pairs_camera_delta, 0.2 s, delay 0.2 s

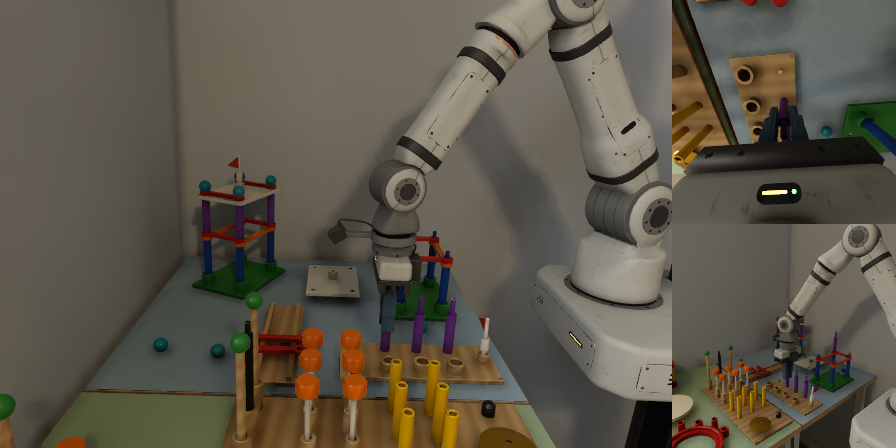R 82 157 797, -4 96 29, -1 -29 96, 15. Camera 433, 4 -96 -29

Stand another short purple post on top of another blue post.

position x=+0 y=-14 z=-4 grip=-15
